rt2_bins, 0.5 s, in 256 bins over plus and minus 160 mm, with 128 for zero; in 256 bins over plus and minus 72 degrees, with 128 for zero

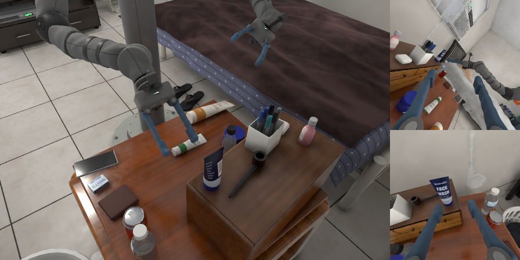R 757 -132 285, 83 13 -54, 15 -99 0, 68. L 509 232 342, 59 -81 1, -68 -48 55, 102. Camera 1197 -306 812, -63 31 -71, 43 90 1

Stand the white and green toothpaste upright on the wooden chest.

0 94 57 146 128 128 121 114 137 81 87 98 183 152 71
